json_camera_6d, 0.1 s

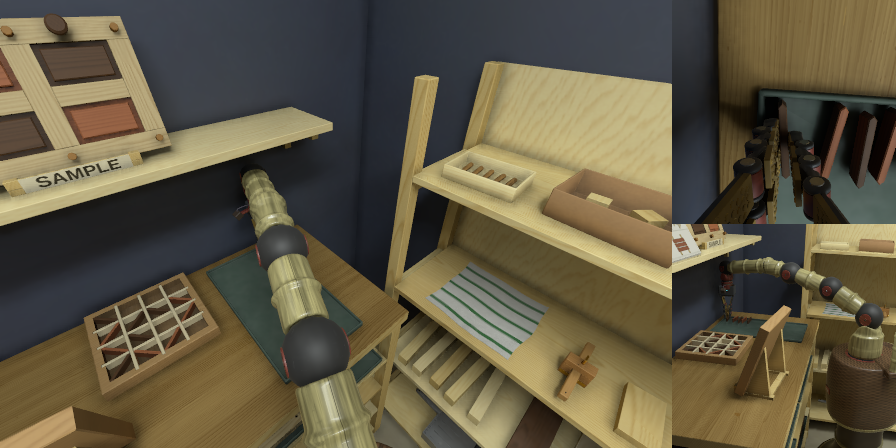R -264 72 1144, 0 81 58, 74 39 -55, 7. Base. Camera 772, 0 -81 -59
{"arm": {"position": [-0.264, 0.072, 1.144], "rotation": [0.677, -0.431, 0.597, 0.736, 0.391, -0.552], "gripper": 0.007}, "base": [0.000, 0.000, 0.000]}

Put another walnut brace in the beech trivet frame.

{"arm": {"position": [-0.264, 0.068, 1.142], "rotation": [0.677, -0.431, 0.597, 0.736, 0.391, -0.552], "gripper": 0.000}, "base": [0.000, 0.000, 0.000]}
